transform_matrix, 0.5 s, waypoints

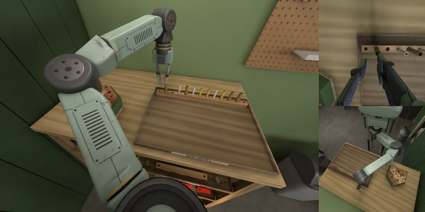R 765 2 120, -1 0 -100, -19 -98 1, 24. Base. Head 2 45. Camera 238 2 450, 71 2 -70, 3 -100 0
matrix: 0.983 -0.186 -0.011 0.765 -0.186 -0.983 -0.004 0.002 -0.010 0.006 -1.000 0.120; gripper: 0.024
base: 0.000 0.000 0.000
head: 0.031 0.781

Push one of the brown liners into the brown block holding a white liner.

matrix: 0.982 -0.186 -0.007 0.770 -0.186 -0.982 -0.010 -0.018 -0.005 0.011 -1.000 0.112
